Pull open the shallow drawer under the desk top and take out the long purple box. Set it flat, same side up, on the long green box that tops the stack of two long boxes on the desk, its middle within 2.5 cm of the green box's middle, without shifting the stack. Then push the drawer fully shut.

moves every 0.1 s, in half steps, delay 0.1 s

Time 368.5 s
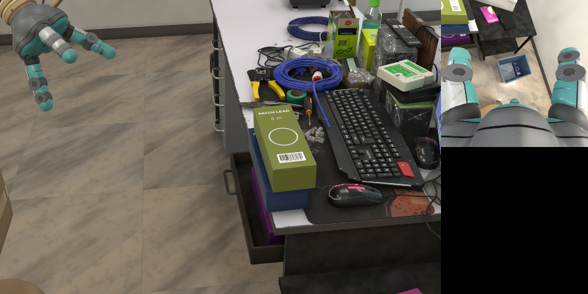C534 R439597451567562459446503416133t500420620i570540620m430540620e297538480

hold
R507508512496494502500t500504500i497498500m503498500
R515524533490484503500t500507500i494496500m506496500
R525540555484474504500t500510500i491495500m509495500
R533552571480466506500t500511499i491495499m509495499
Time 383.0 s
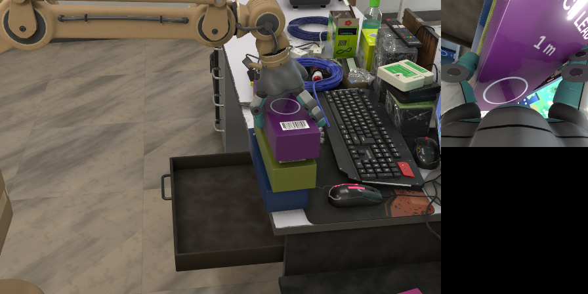C534 R535646500527596505595472516133t500433620i580546612m425543615e411587486

R498508496504502495500
R498508496504502495500
R499508498
R500508500
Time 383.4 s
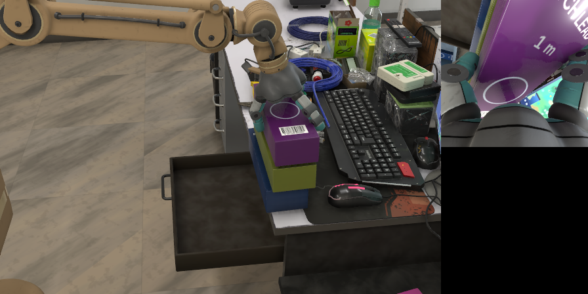C534 R535648499530595506594469514133t500433620i580546612m425543615e410585485

R499510498
R499510498
R500498500
hold
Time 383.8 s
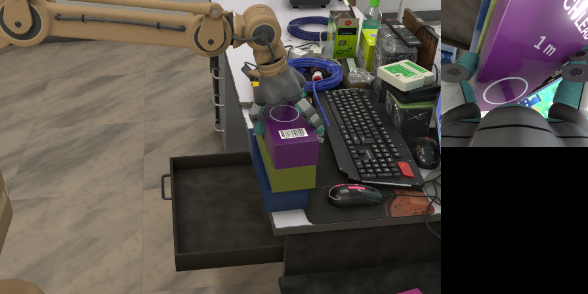C534 R535649499530595507594469514133t500433620i580546612m425543615e411585485

hold
hold
hold
hold
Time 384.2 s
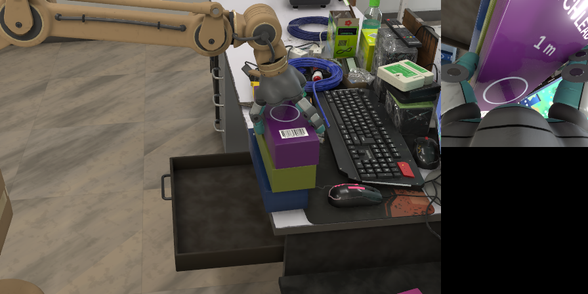C534 R535649499530595507594469514133t500433620i580546612m425543615e411585485

hold
hold
hold
Rt500507503i503502497m495503495
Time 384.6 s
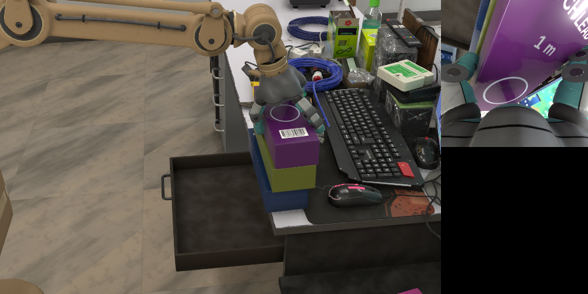C534 R535649499530595507594469514133t500433620i580546612m425543615e411585485

Rt500477492i505503495m496502496
Rt500473488i505503494m499501497
Rt500473486i503502496m502499499
Rt500482488
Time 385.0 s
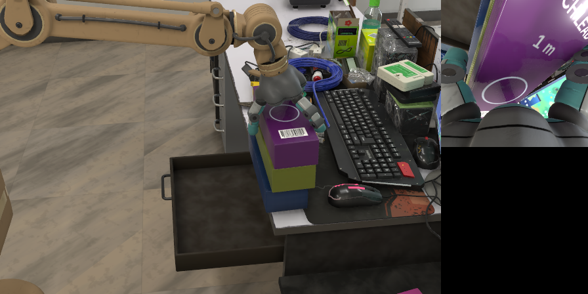C534 R535649499530595506594469514133t500409612i584548608m423544612e411585485

Rt500496498i500500501m501500500
Rt500502502m496502498
Rt500504504
Rt500504503i498499502m495503498
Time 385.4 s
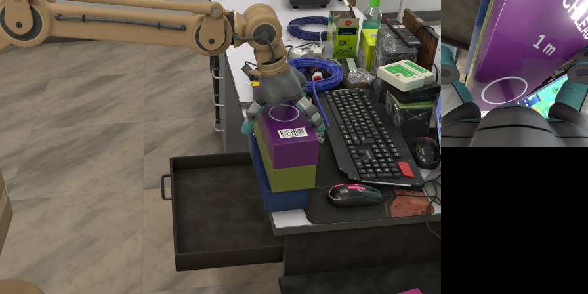C534 R535649499530595506594469514133t500406610i584549608m423545612e411585485

Rt500502502m496502498
Rt500500501i499500500m496502498
Rt500499499
R497494499
